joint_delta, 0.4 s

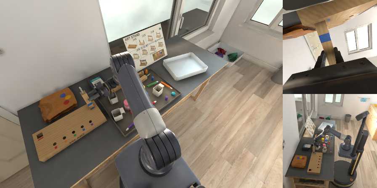R joints 5 77 63 77 94 38, 570 170 134, -13 99 -9, -99 -13 0, 29. Torso joints 527. Base. Camera 5 115 784, 51 -31 -80, -52 -86 0

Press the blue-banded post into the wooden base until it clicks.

R500515491499499496489 B500500500
